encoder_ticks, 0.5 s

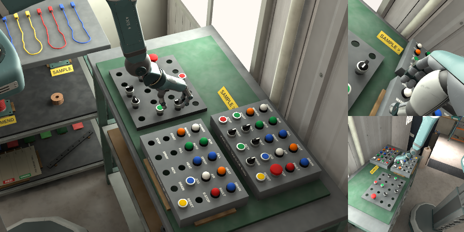R joints 19 62 109 -28 0, 561 -159 147, 0 0 -100, 94 -33 0, 41, tips 15 19 124, 21 75 125, 4 74 125. Torso joints 939. Camera -113 -1072 1276, 41 56 -72, 82 -58 2
2267,2753,3284,1733,2047,41,15,19,124,21,75,125,4,74,125,939

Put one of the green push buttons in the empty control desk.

2164,2846,3243,1683,2051,41,15,19,124,21,75,125,4,74,125,939
